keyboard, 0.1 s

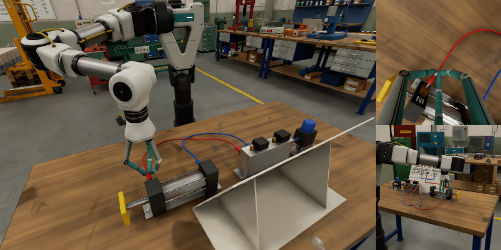R -145 438 420, 0 100 0, 88 0 47, 1, tips 0 -12 198, 2 2 199, -3 4 196. Base. Camera 496, -2 53 85, 100 4 0

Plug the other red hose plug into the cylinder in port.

> d2 s4 z64 thumb 0 4 -3 index -4 -3 -5 middle 4 -3 -5
